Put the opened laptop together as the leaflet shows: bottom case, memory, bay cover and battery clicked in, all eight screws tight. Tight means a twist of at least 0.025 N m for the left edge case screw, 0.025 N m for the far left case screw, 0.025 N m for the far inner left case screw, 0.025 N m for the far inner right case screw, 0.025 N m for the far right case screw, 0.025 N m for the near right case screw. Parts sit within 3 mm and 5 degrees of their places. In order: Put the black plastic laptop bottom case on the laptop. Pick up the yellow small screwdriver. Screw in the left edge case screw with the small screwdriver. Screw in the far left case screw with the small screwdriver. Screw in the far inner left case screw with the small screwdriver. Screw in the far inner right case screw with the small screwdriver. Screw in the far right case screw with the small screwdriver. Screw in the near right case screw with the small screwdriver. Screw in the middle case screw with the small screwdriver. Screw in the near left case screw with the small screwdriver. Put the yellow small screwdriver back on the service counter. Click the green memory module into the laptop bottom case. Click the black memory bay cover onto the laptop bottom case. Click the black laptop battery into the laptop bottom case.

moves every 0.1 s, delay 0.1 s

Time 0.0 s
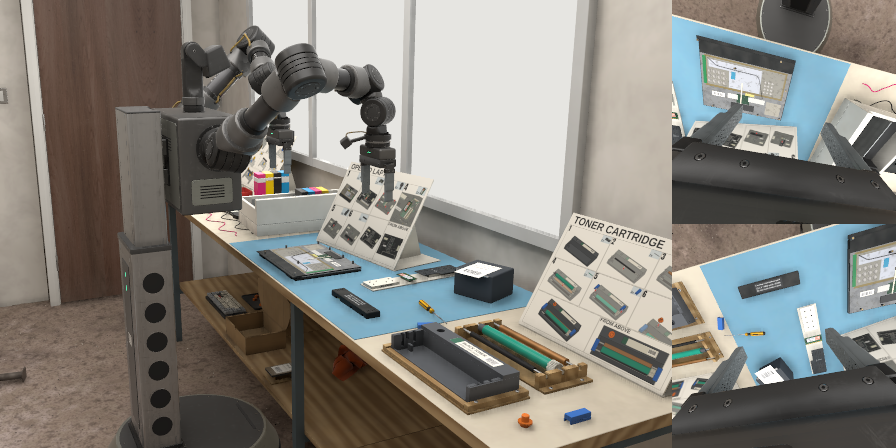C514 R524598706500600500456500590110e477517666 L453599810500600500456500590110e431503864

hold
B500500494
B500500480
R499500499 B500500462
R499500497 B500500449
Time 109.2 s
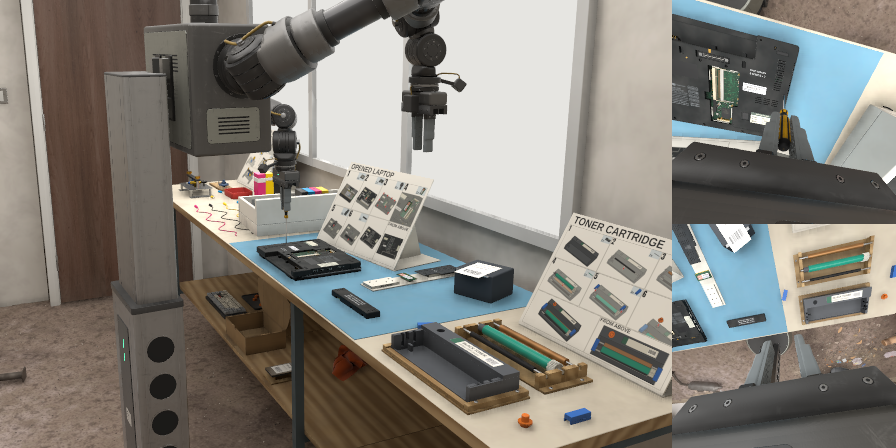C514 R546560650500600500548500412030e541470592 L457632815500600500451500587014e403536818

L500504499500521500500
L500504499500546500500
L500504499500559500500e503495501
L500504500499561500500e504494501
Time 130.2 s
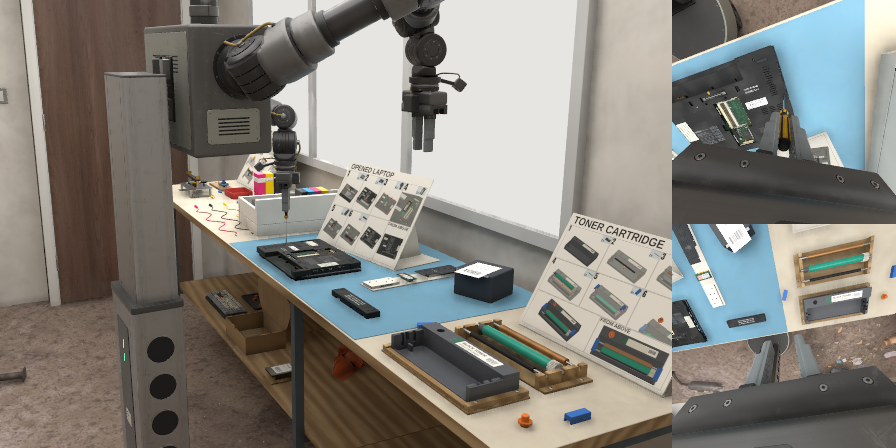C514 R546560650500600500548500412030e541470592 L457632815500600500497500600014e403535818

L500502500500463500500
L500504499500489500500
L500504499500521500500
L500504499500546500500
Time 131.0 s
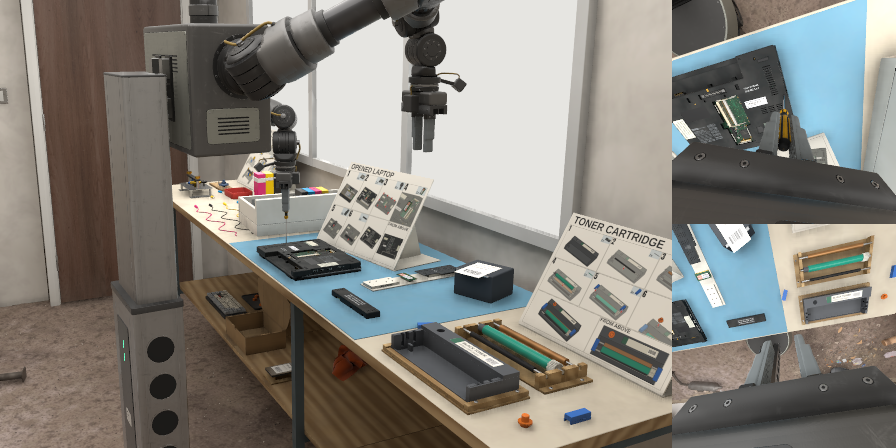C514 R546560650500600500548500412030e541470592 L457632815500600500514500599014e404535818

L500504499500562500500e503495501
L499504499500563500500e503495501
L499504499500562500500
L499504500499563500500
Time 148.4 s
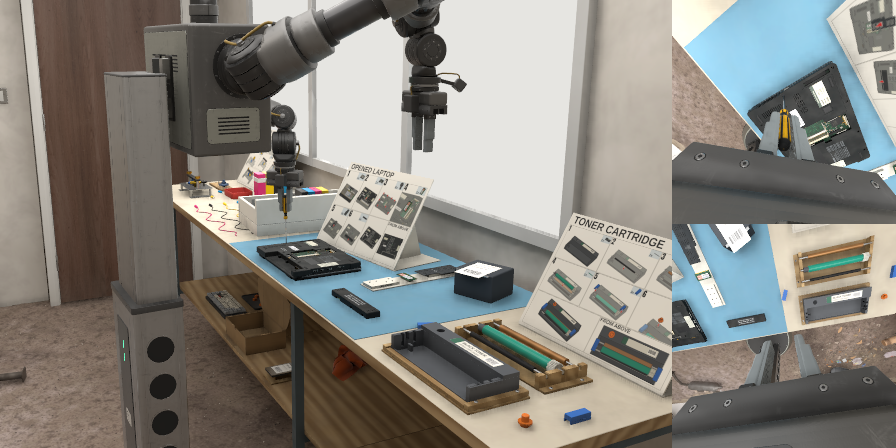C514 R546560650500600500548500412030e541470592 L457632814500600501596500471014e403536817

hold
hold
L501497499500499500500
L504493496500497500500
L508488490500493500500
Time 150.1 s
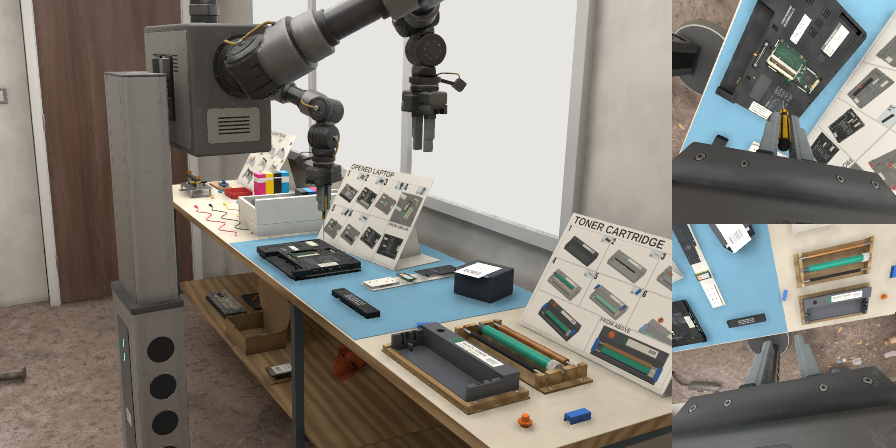C514 R546560650500600500548500412030e541470592 L490623774500600501562500578014e445529805

L536499455499460499500e542501466
L536499455500460499500e539499464
L535500455500461500500e538500460
L535501457500463500500e534503459
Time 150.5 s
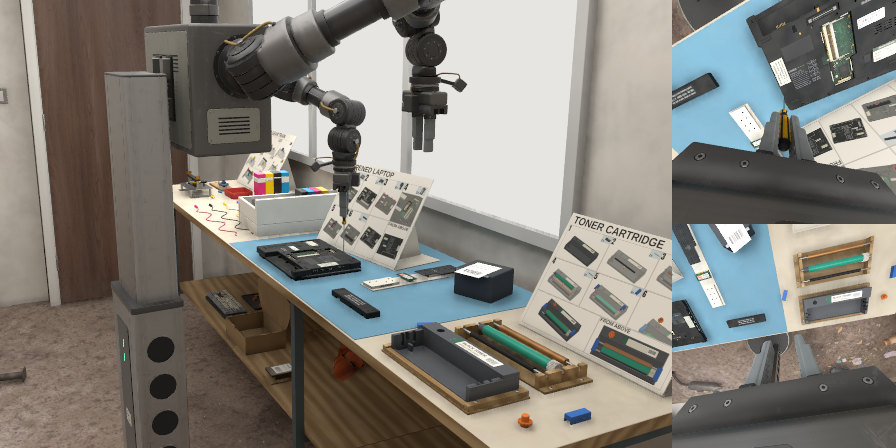C514 R546560650500600500548500412030e541470592 L505623756500600500511500599014e463529791

L533503460500466500500
L530507463500472499500
L527510467500477499500
L522513473500484499500
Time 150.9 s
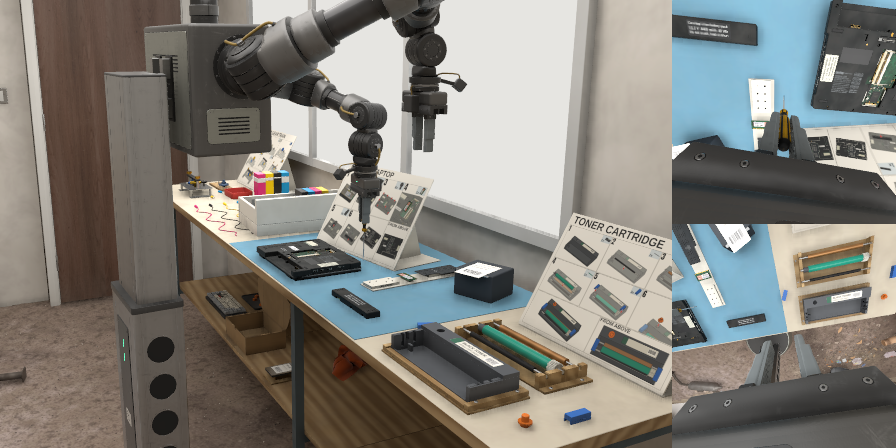C514 R546560650500600500548500412030e541470592 L519624739499600500465500594014e476532774

L518515477500490499500
L513515483
L509513488
L506509492
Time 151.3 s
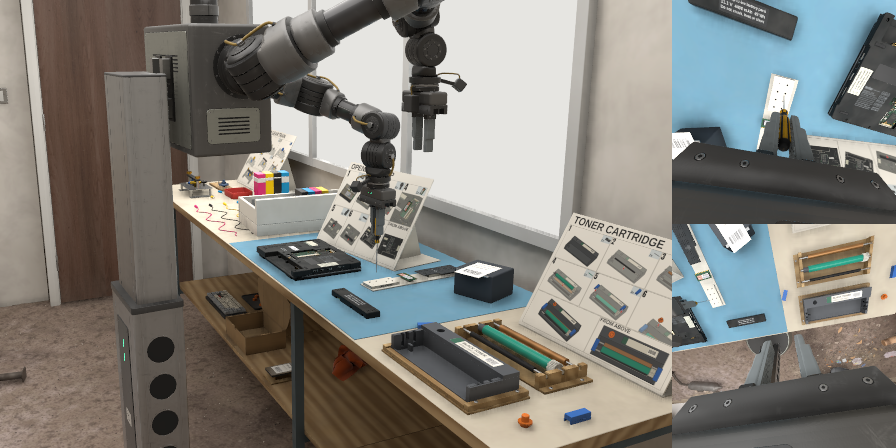C514 R546560650500600500548500412030e541470592 L526630730500600500450500587014e481537762

L504506495
L502503498500500500500
hold
hold
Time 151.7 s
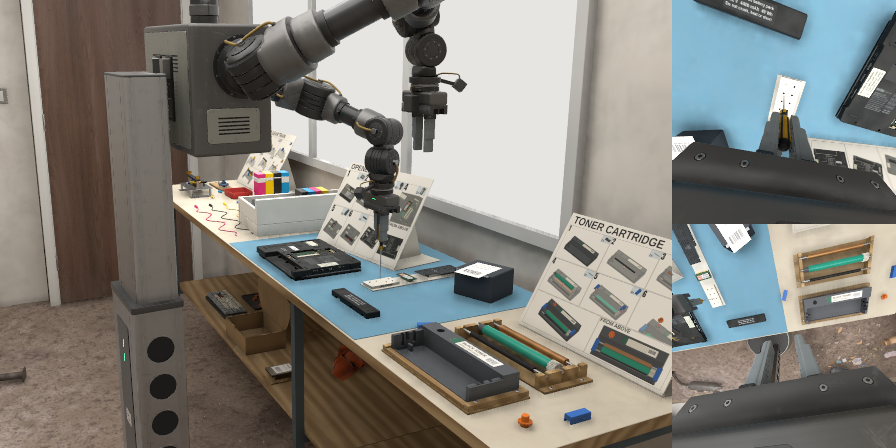C514 R546560650500600500548500412030e541470592 L528633727500600500450500587014e482539757

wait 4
L500503500
L500506500
L499507500
L499505500
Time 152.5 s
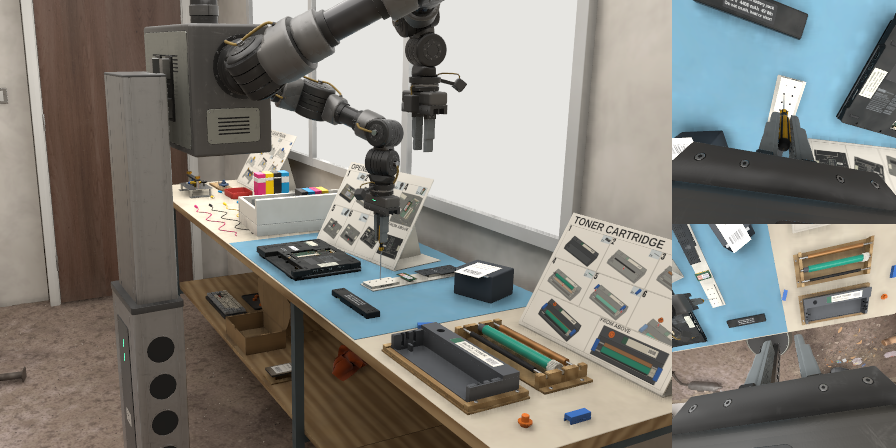C514 R546560650500600500548500412030e541470592 L528634727500600500450500587014e482540757

L500504500
L500504500
hold
hold
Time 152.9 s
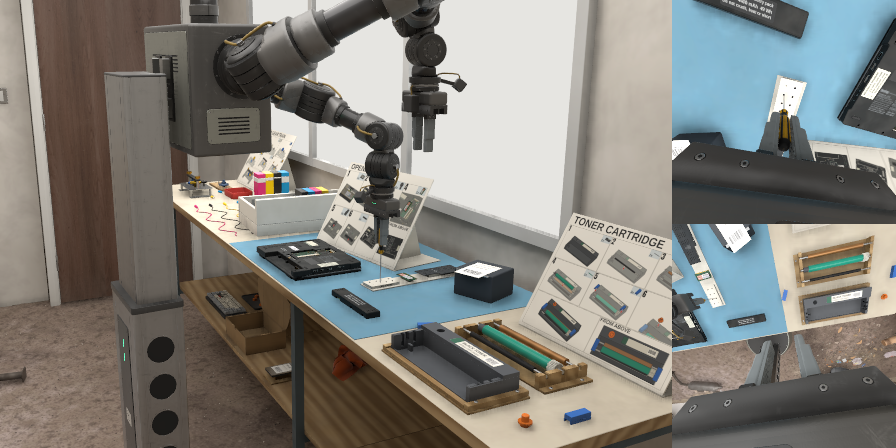C514 R546560650500600500548500412030e541470592 L529636727500600500450500587014e482541756

L500500500
L500497500
L500493500
L499490500
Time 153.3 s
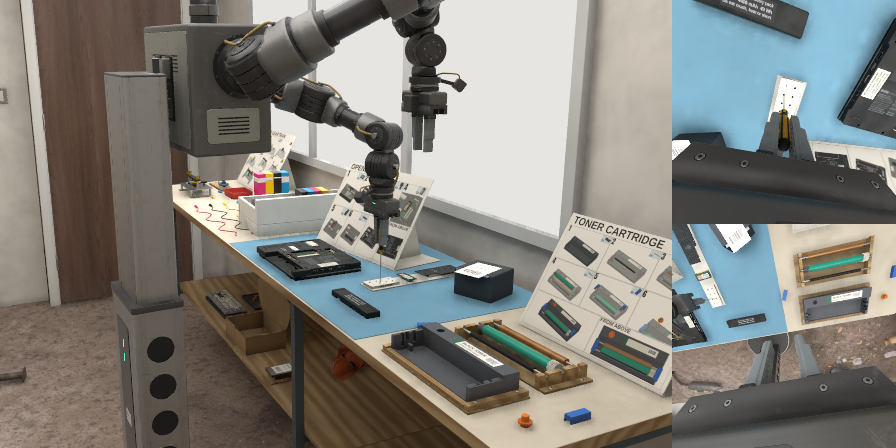C514 R546560650500600500548500412030e541470592 L528636727500600500450500587014e482541756

L499490500
L500491500
L500494500
hold
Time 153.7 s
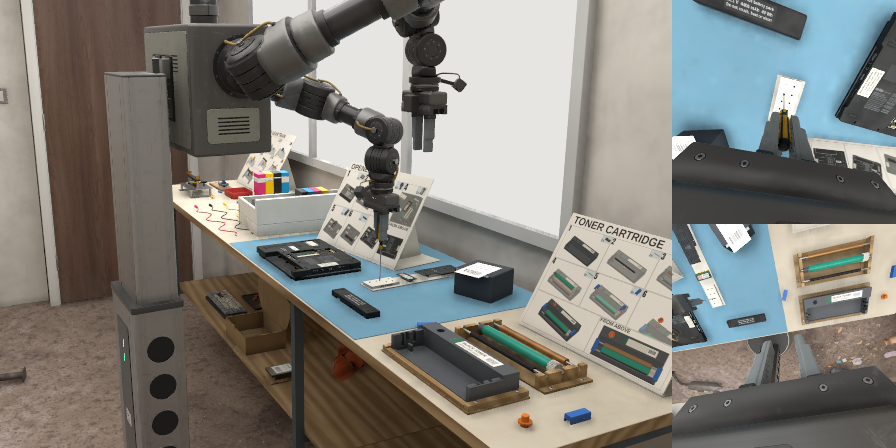C514 R546560650500600500548500412030e541470592 L528632727500600500450500587014e482539758

hold
hold
hold
L499497502
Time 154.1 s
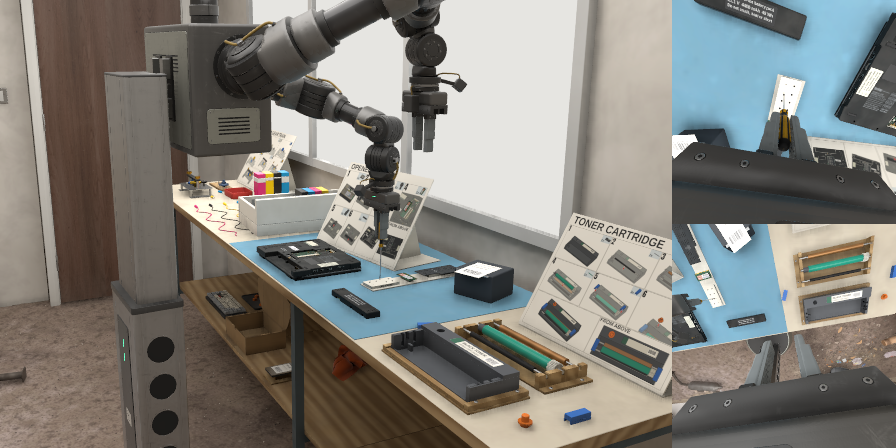C514 R546560650500600500548500412030e541470592 L528631727500600500450500587014e482539758

L498493505
L495489511500499500500
L492487518
L488486527500498500500
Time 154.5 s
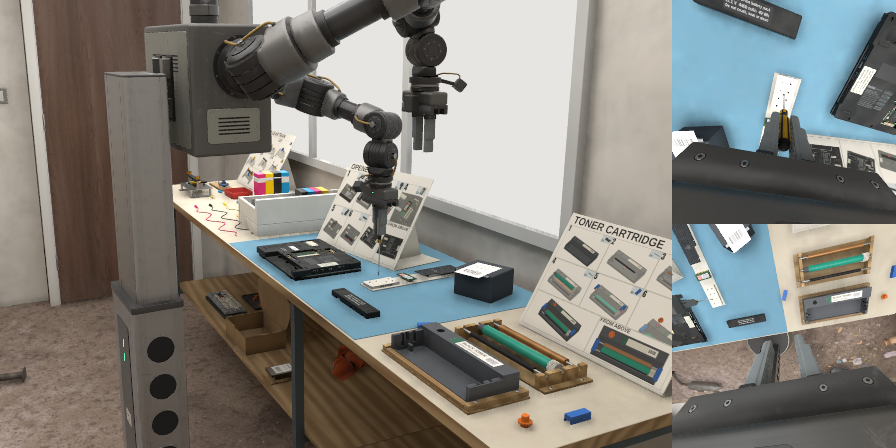C514 R546560650500600500548500412030e541470592 L527628730500600500449500586014e481537761

L485486535
L480489542500498500500
L478493548499497500500
L477496551499497500500
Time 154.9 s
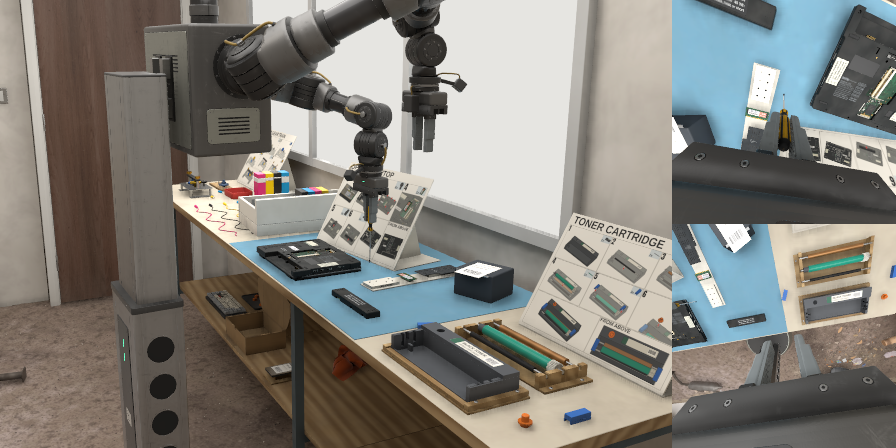C514 R546560650500600500548500412030e541470592 L521623745501600500447500585014e475534775

L478498551500497501500e471493537
L478500550500497501500e473493532
L477500550500497500500e472494531
L477500550500497500500
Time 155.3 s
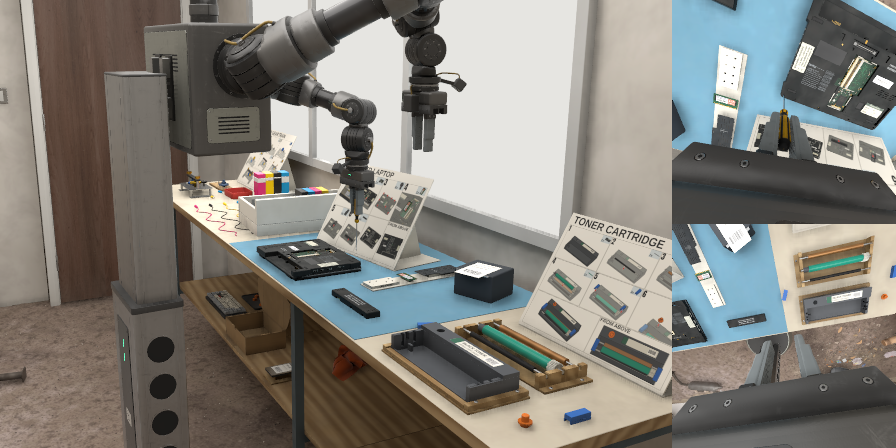C514 R546560650500600500548500412030e541470592 L511623766500600500444500583014e464532790

L477499550500497500500
L477500550500497500500
L477500550500496500500
L477500550
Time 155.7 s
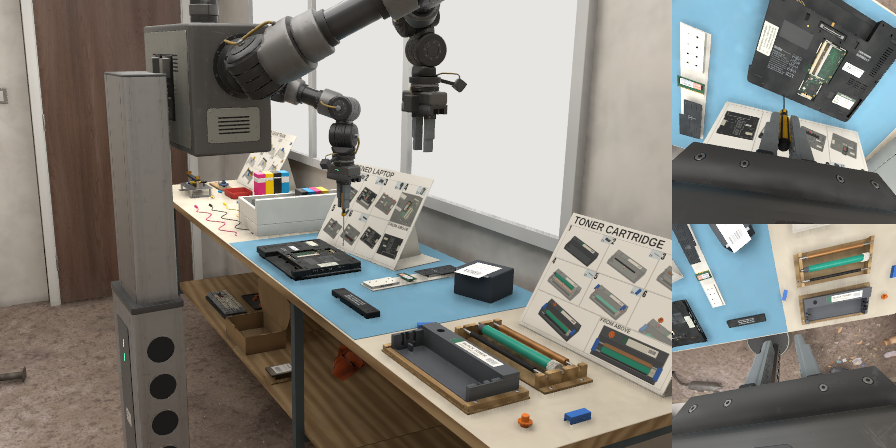C514 R546560650500600500548500412030e541470592 L502623786500600500440500580014e450531802

L478500549501497500500
L478500547501497500500e475493515
L479501547500497500500e479493512
L480503545500497500500
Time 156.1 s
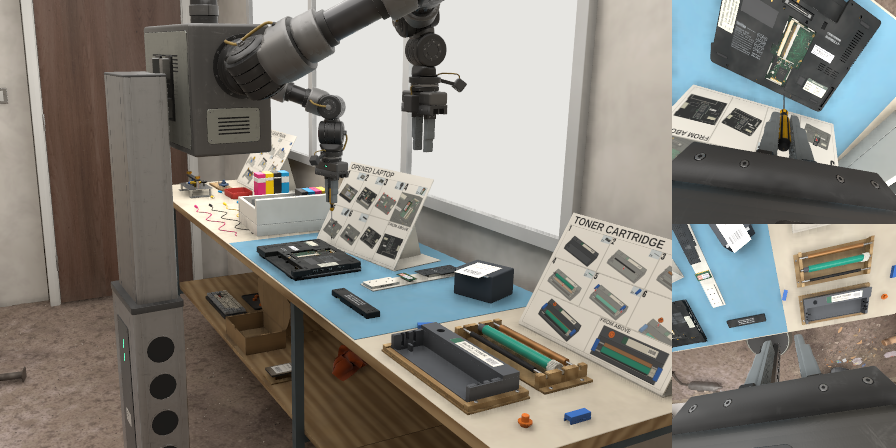C514 R546560650500600500548500412030e541470592 L493623806500600500437500577014e439529809

L482505541
L484508534
L487509529501499500500
L490509522
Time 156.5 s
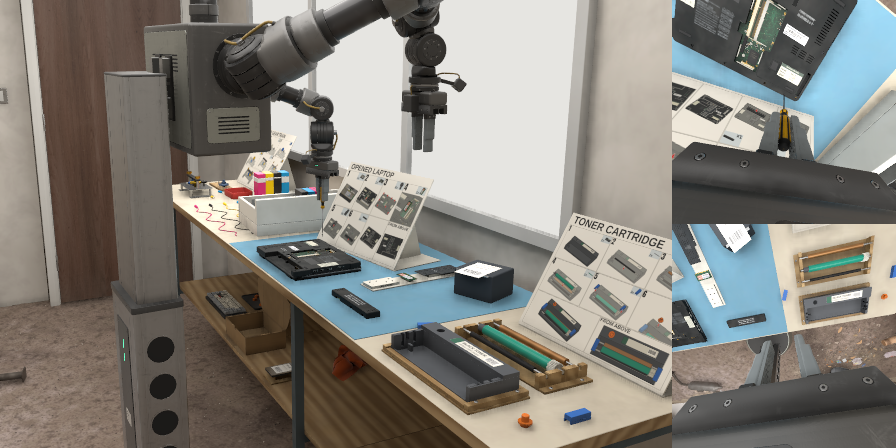C514 R546560650500600500548500412030e541470592 L486625822500600500435500576014e433529812

L492508516
L495505511500500500500
L497504507
hold
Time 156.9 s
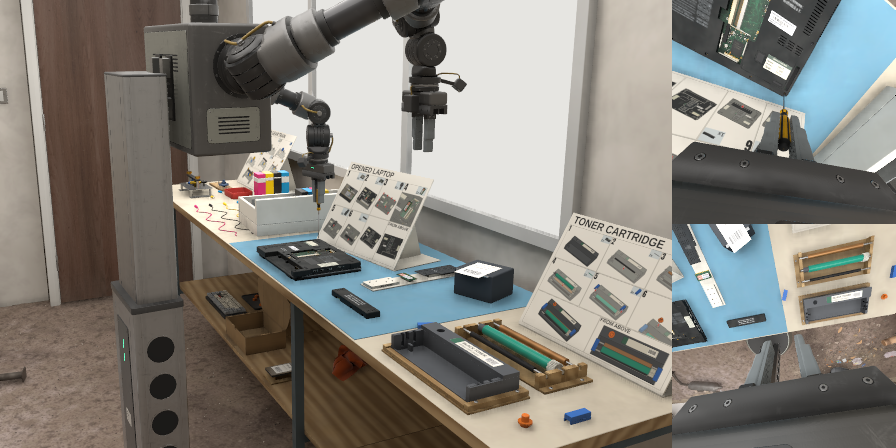C514 R546560650500600500548500412030e541470592 L483628828500600500434500576014e432530812

hold
hold
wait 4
L500501499
L500503498
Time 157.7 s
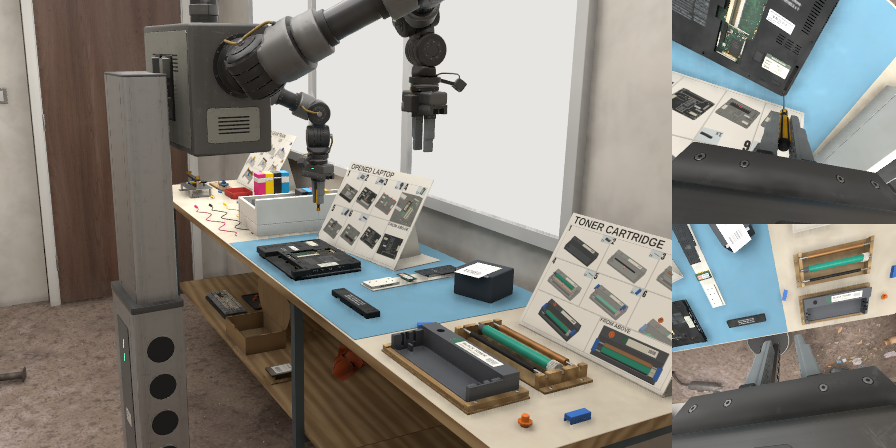C514 R546560650500600500548500412030e541470592 L483629828500600500434500576014e432531812

L500503498
L500502499
L500501500
hold
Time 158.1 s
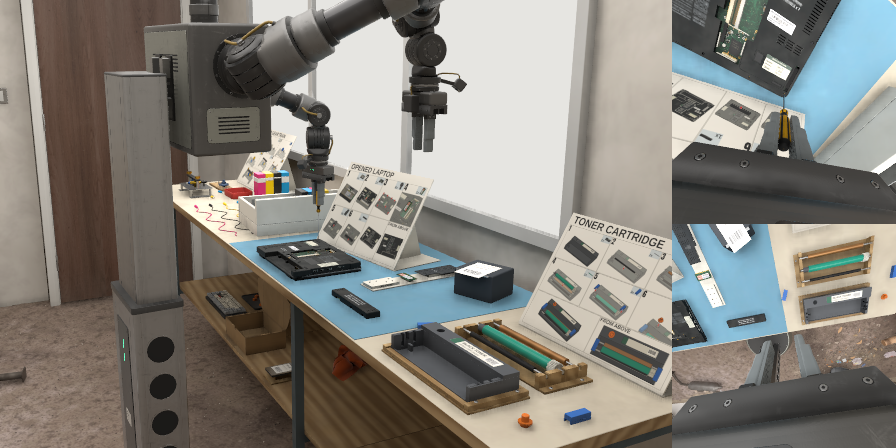C514 R546560650500600500548500412030e541470592 L483630828500600500434500576014e432531812

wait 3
L500500500
L499501500
hold
L500501500
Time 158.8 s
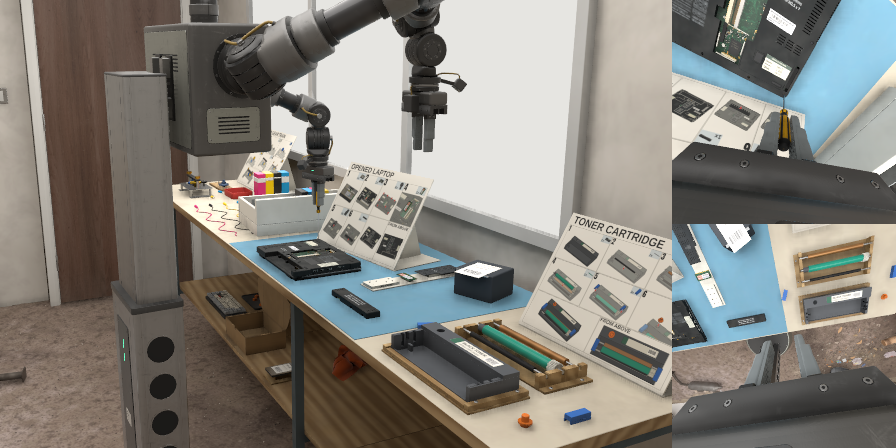C514 R546560650500600500548500412030e541470592 L483630828500600500434500576014e432532812

hold
L500501500
hold
hold
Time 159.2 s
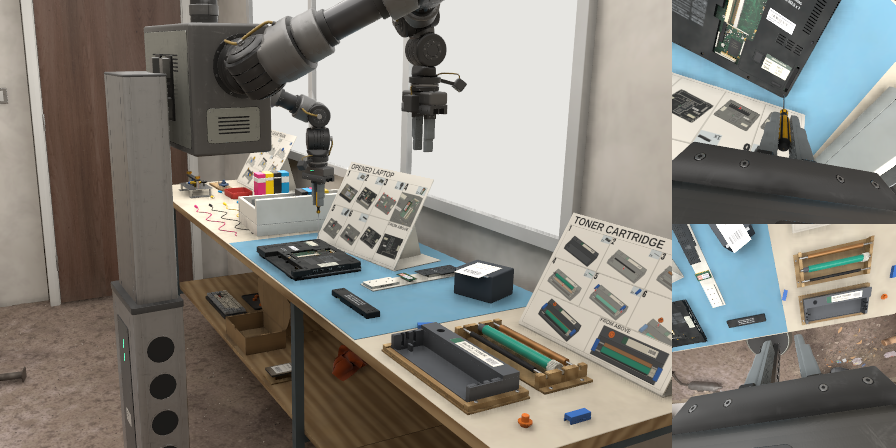C514 R546560650500600500548500412030e541470592 L483631828500600500434500575014e432532812

L500500500
hold
hold
L500500499
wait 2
L499500499
hold
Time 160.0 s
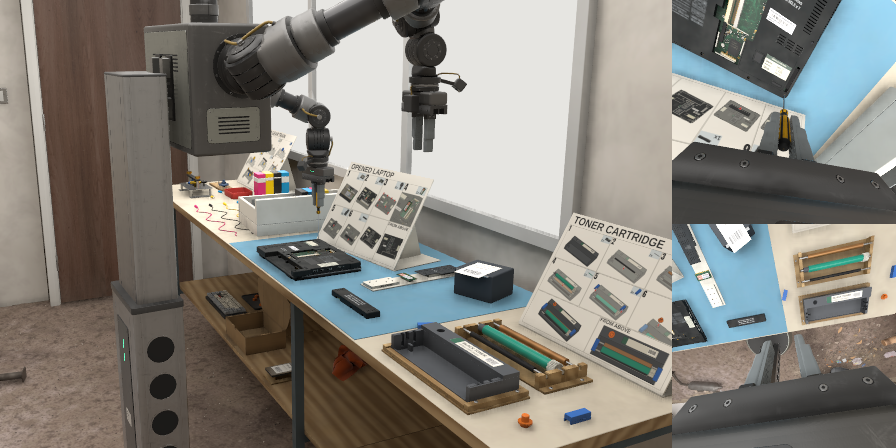C514 R546560650500600500548500412030e541470592 L483631828500600500434500576014e432532811

L500500500
hold
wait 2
L500501500
hold
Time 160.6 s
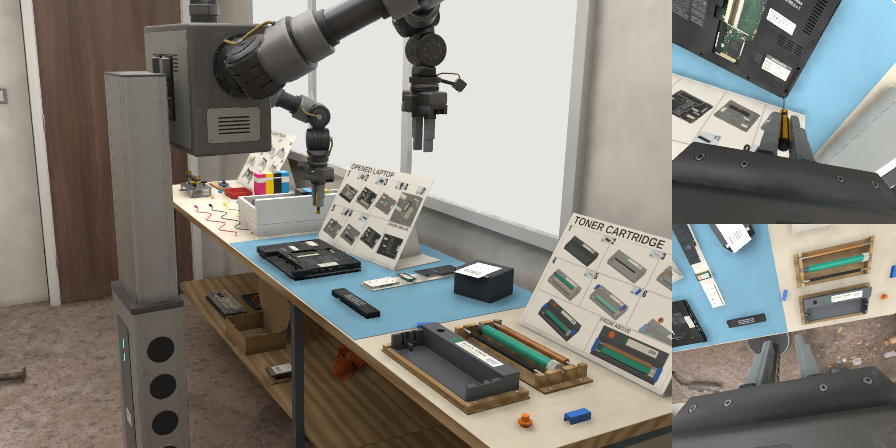C514 R546560650500600500548500412030e541470592 L483631828500600500434500576014e432532812

L500502500500511500500
L500503500500531500500
L500503499500546500500
L500503499500552500500
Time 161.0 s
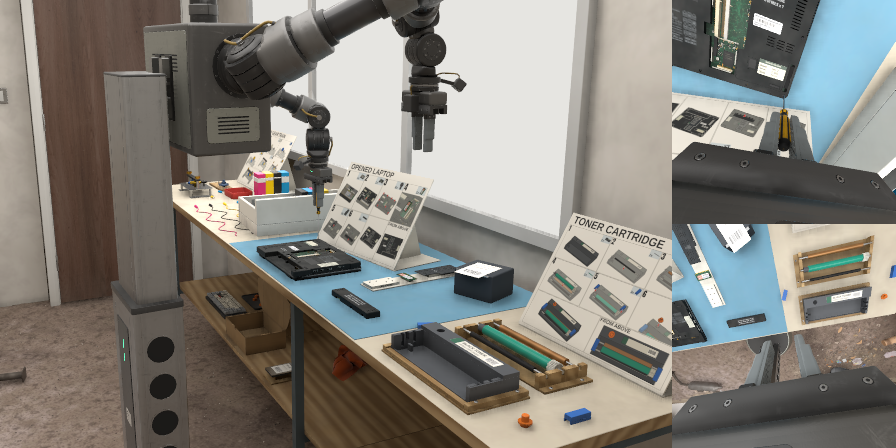C514 R546560650500600500548500412030e541470592 L483631828500600500457500590014e433532811

L500502499500554500500
L500503499500554500500
L500503499500554500500
L500503499500554500500
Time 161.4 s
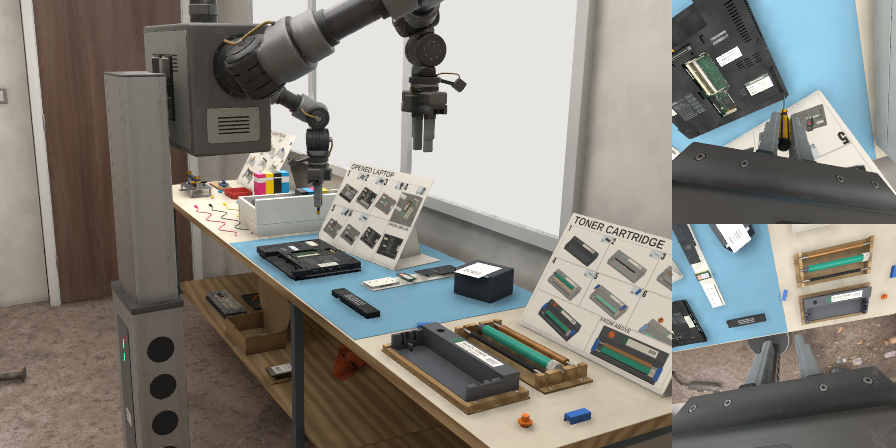C514 R546560650500600500548500412030e541470592 L483631827500600500529500596014e434529812

L499503499500555500500
L499503499500555500500
L500502499500554501500
L500503499500553501500
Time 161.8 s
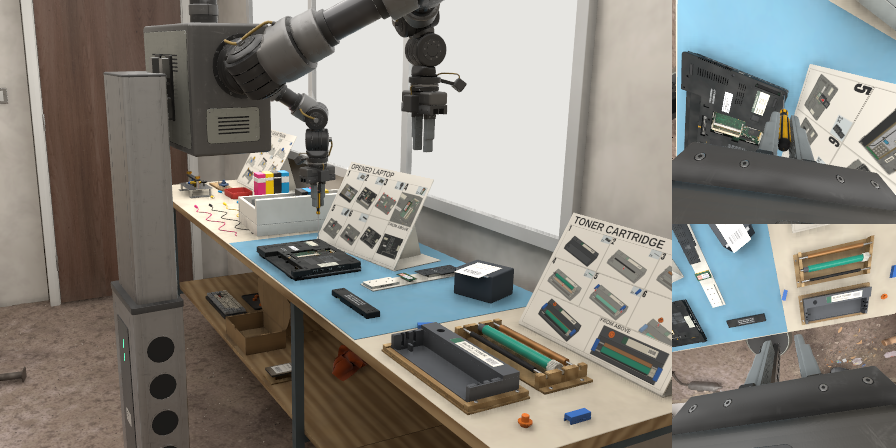C514 R546560650500600500548500412030e541470592 L483631827501600500587499550014e435525812

L499503499500553500500
L499503499500554500500
L499502499500555500500
L500502499500554501500
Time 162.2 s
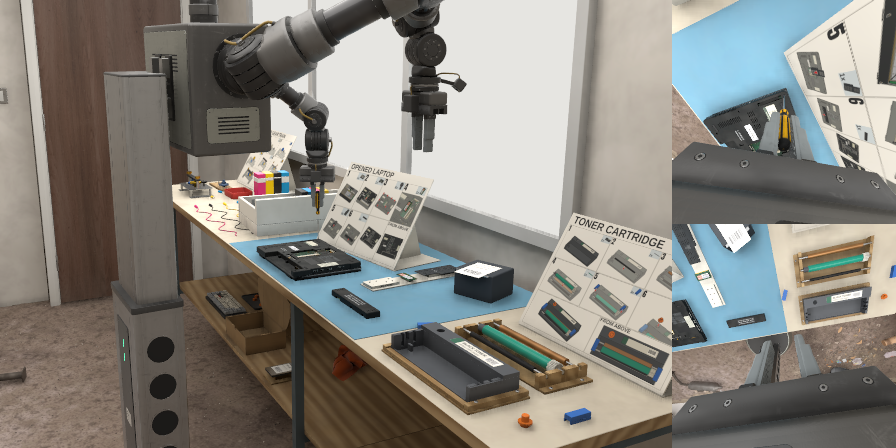C514 R546560650500600500548500412030e541470592 L483631827500600501598500478014e437522811

L500503500499554501500
L500503500499554501500
L499503499500554500500
L499502500500554500500
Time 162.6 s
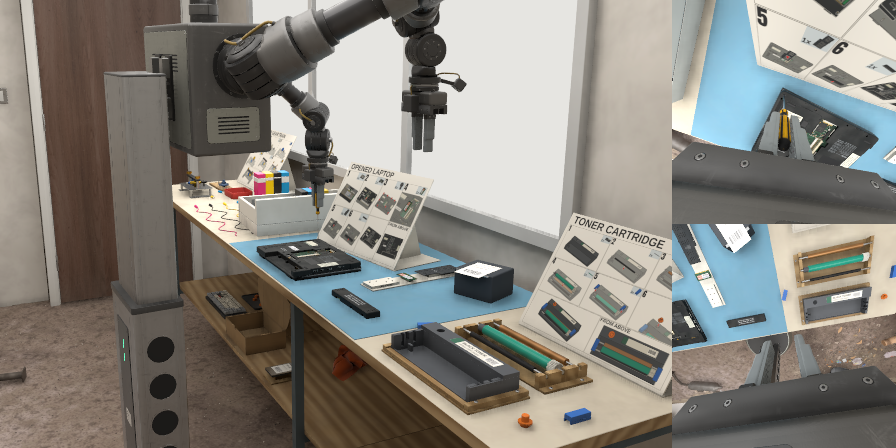C514 R546560650500600500548500412030e541470592 L483631827500600500556500417014e440518810

L499503501499553500500
L499503501499553500500
L499503500500554500500
L499503500500553500500
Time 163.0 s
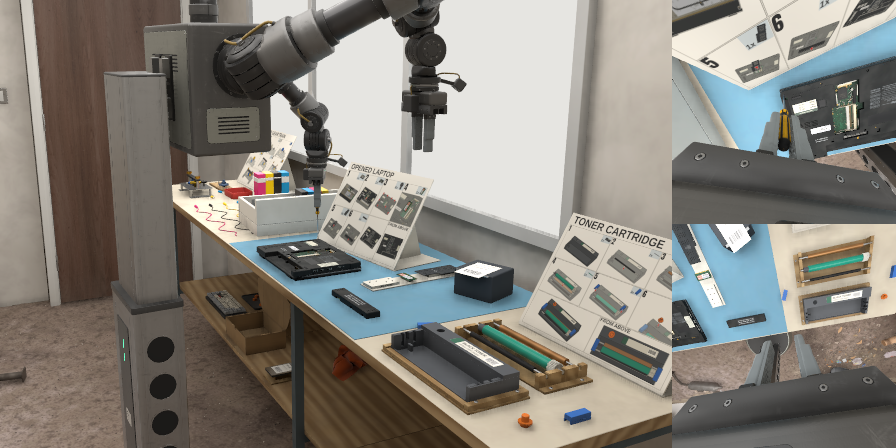C514 R546560650500600500548500412030e541470592 L482631827500600500485500401014e442516809

L500502500500554501500
L500502500500546501500
L499502500500527500500
hold
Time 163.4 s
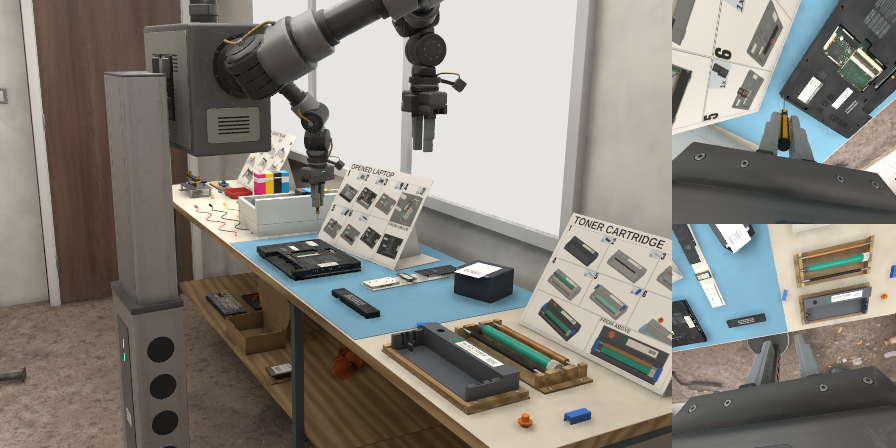C514 R546560650500600500548500412030e541470592 L483631827500600501427500432014e443516809

hold
hold
L500500500e499502501
L500498501499496501500e495505502
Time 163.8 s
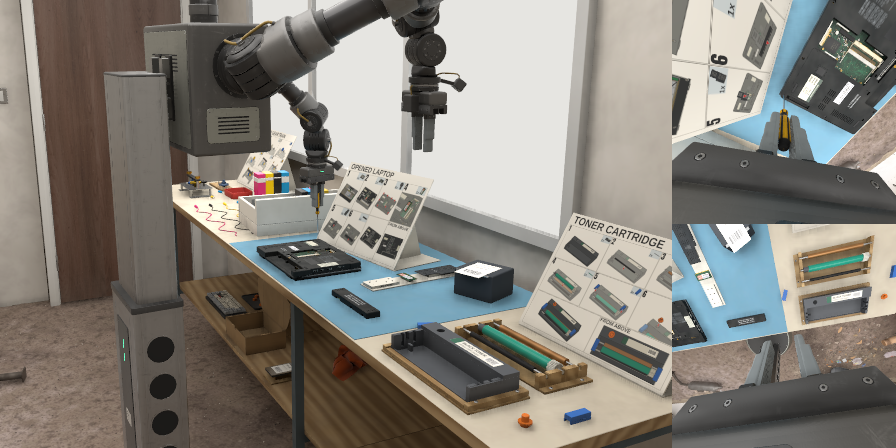C514 R546560650500600500548500412030e541470592 L482631827501600501424501434014e442516809

L500498500499476500500e486515507
L500498499500454500500e478528509
L498499500500441500500
L498500500500440500500
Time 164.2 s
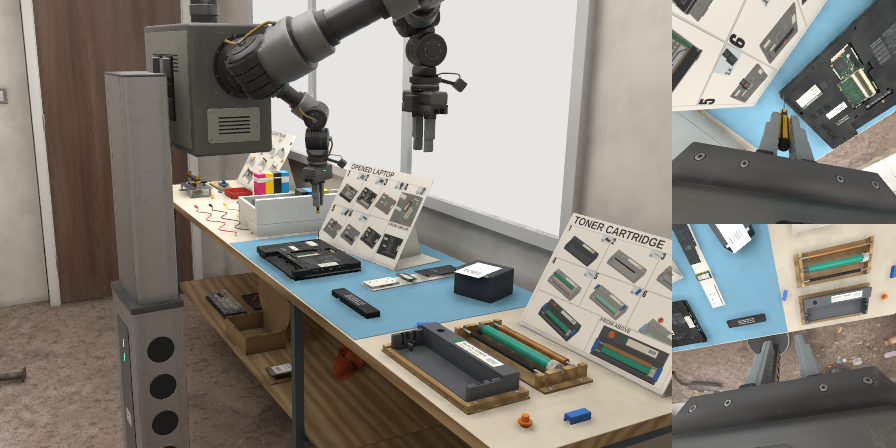C514 R546560650500600500548500412030e541470592 L483631827500600500458500409014e437521811

L500500500500440500500
L501500498500440500500
L501500499500439500500
L501500499500439500500e499509500
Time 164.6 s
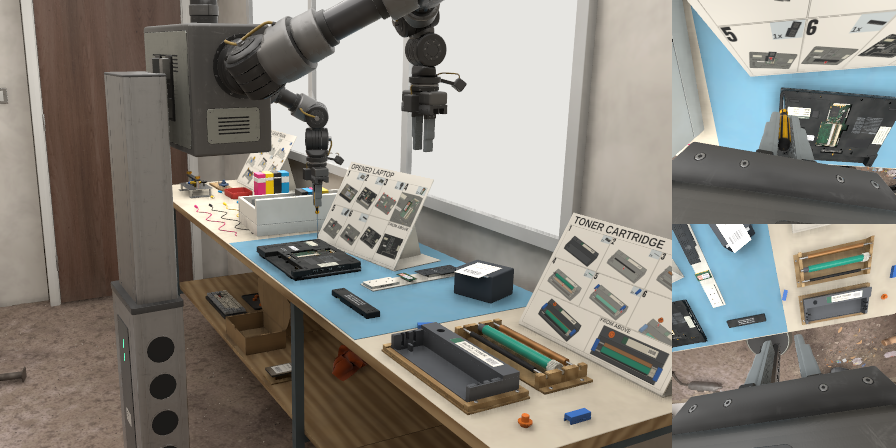C514 R546560650500600500548500412030e541470592 L482631827500600500541500409014e433528812

L500500500500440500500
L500500500500440500500
L501499500500439500500
L501500499500439500500
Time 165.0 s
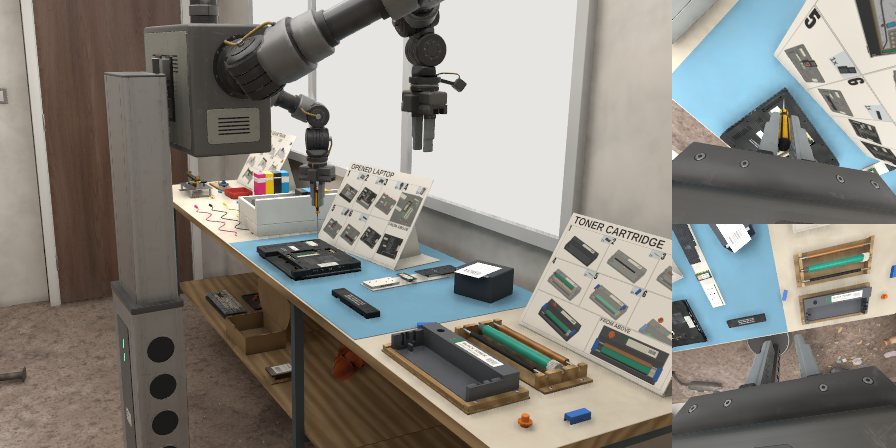C514 R546560650500600500548500412030e541470592 L483631827500600500596500471014e431532812

L501500500500439500500
L501500500500439500500
L501500500500439500500e500506498
L501500500500439500500
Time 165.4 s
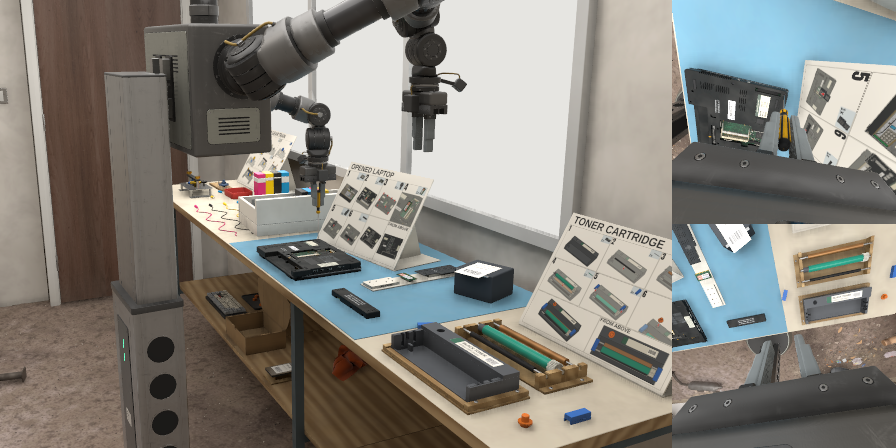C514 R546560650500600500548500412030e541470592 L483631827500600500585500553014e430536811

L500500501500439500500
L499500500500439499500
L499500500500439500500
L500500501500439500500
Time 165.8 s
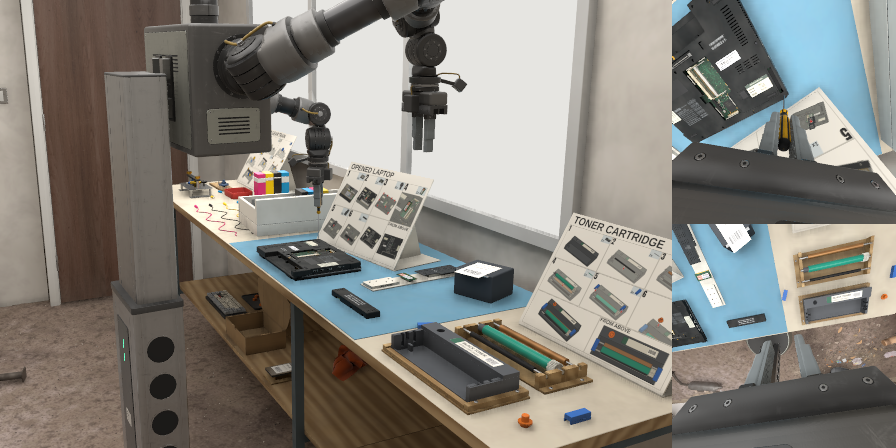C514 R546560650500600500548500412030e541470592 L483631827500600501515499599014e430540811

L500501501499439500500e501503498
L500501500500443500500
L500502501500463500500
L499504500500489500500
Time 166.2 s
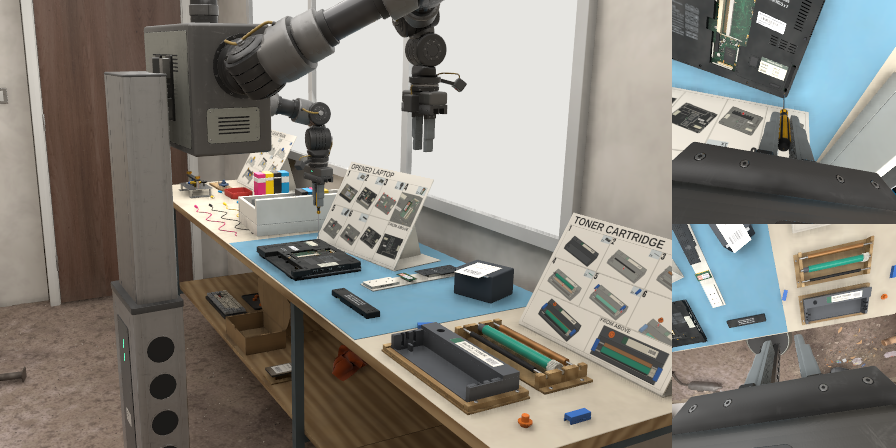C514 R546560650500600500548500412030e541470592 L483631828500600500439500579014e430542810

L499503500500521499500
L500503500500546500500
L500503500500559500500
L501503500500562501500e504489501
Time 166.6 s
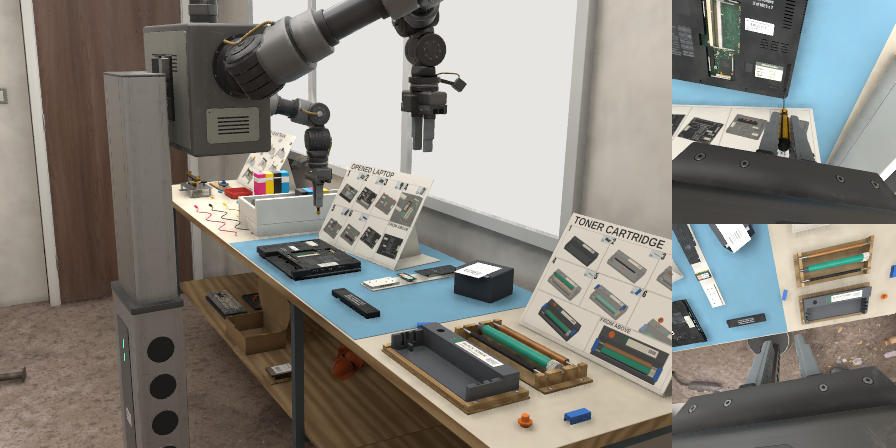C514 R546560650500600500548500412030e541470592 L483631828500600500470500595014e429542810

L500503500500562500500
L500503499500562500500
L499503498501563500500
L499503499500563500500
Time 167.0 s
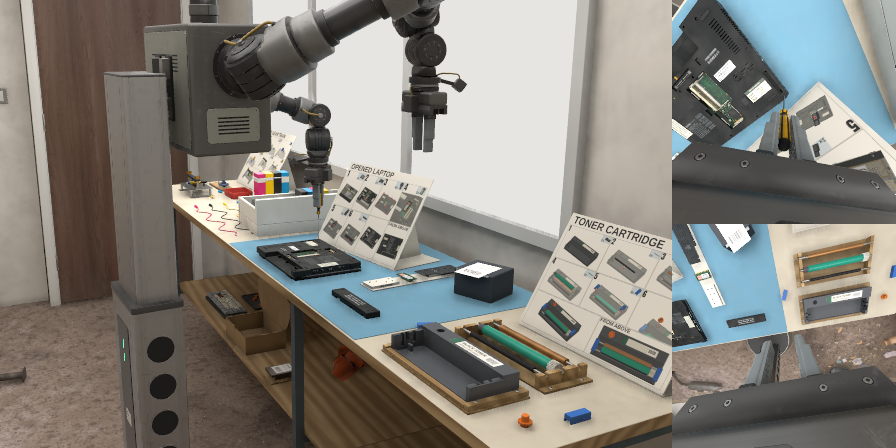C514 R546560650500600500548500412030e541470592 L483631827500600500551500586014e431538811

L499503499500563500500
L499503499500562500500e505488502
L499503500500562500500
L500503499500563501500
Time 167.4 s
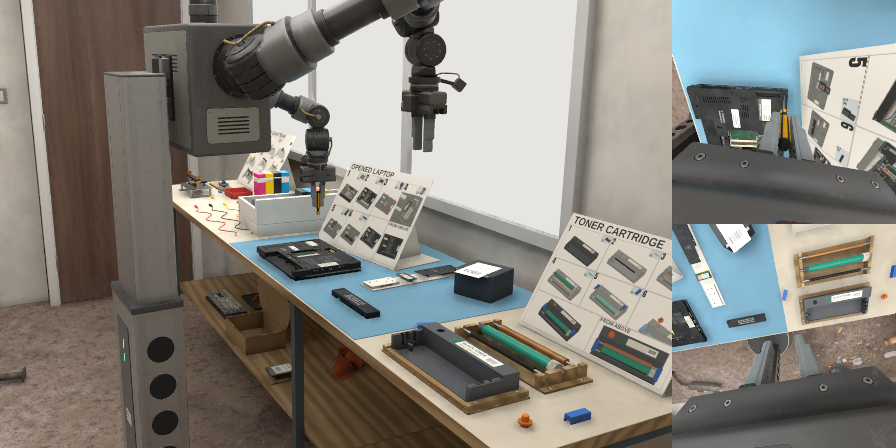C514 R546560650500600500548500412030e541470592 L483631827501600500599499517014e431533812

L500503500500562501500
L498503500500563500500
L499503501499562500500
L499503500500562500500
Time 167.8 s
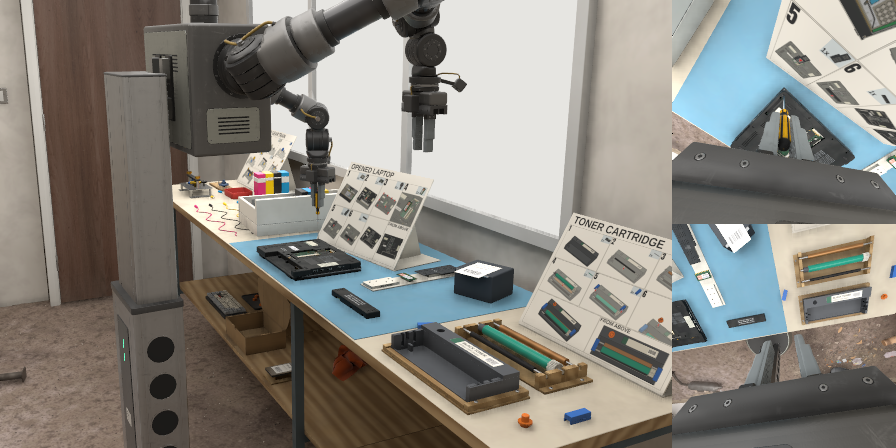C514 R546560650500600500548500412030e541470592 L483631827500600500577500437014e433529812

L499503500500563500500
L499503500500563500500
L500503500500563501500e506496498
L500503500500563501500e504499498
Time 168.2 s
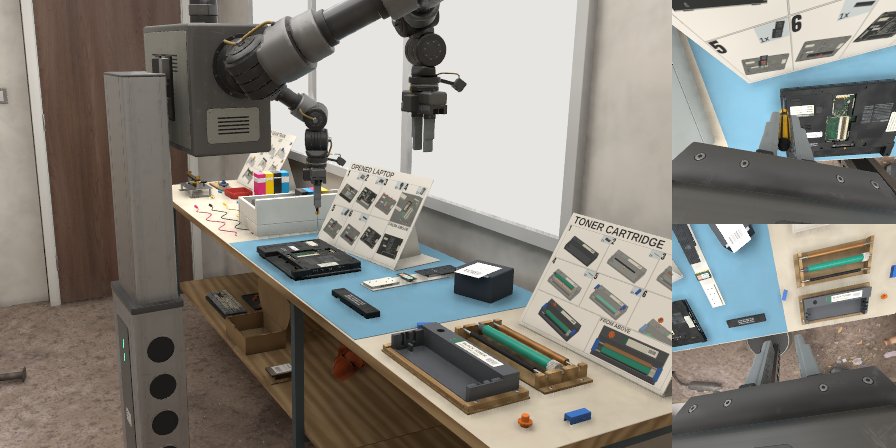C514 R546560650500600500548500412030e541470592 L482631827500600500503500400014e435525812

L499503500500562500500e501499500
L499503500500558500500e499500500
L499503500500539500500
hold
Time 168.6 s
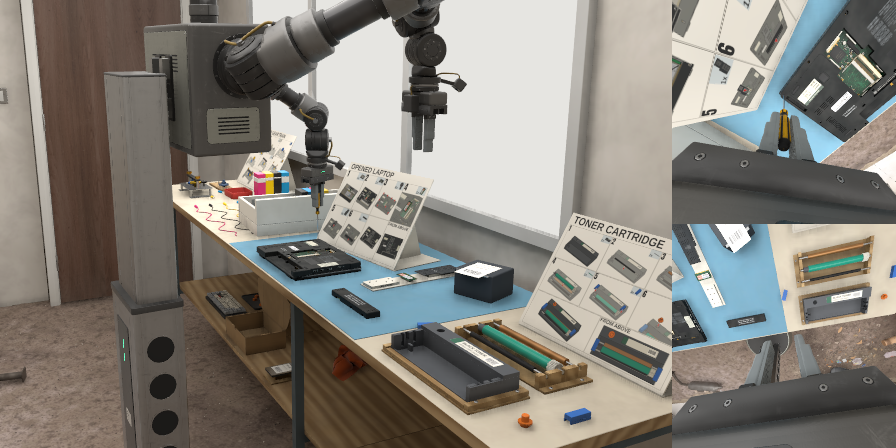C514 R546560650500600500548500412030e541470592 L483631827500600501430501429014e436524811

hold
hold
L499500500
L499498501499497500500
